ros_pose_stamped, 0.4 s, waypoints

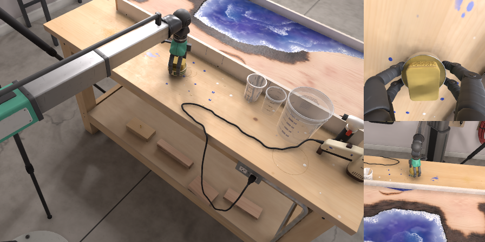R 799 623 960, 0 0 -100, 37 93 0, 72, tips 19 -45 146, 18 43 146, -18 42 146, -18 -46 147. Camera 616 -393 1870, 14 60 -79, 99 -12 9
pose: {position: {x: 0.7988, y: 0.6234, z: 0.9600}, orientation: {x: 0.191, y: 0.982, z: 0.000, w: 0.000}}
gripper: {position: 0.0719}
thumb: {thumb_x: 0.0186, thumb_y: -0.0449, thumb_z: 0.1464}
index: {index_x: 0.0184, index_y: 0.0430, index_z: 0.1464}
middle: {middle_x: -0.0184, middle_y: 0.0420, middle_z: 0.1463}
ring: {ring_x: -0.0184, ring_y: -0.0461, ring_z: 0.1465}

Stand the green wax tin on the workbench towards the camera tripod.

pose: {position: {x: 0.6878, y: 0.7227, z: 0.9592}, orientation: {x: 0.361, y: 0.932, z: -0.001, w: 0.001}}
gripper: {position: 0.0569}
thumb: {thumb_x: 0.0184, thumb_y: -0.0300, thumb_z: 0.1447}
index: {index_x: 0.0184, index_y: 0.0179, index_z: 0.1424}
middle: {middle_x: -0.0184, middle_y: 0.0169, middle_z: 0.1423}
ring: {ring_x: -0.0184, ring_y: -0.0173, ring_z: 0.1417}
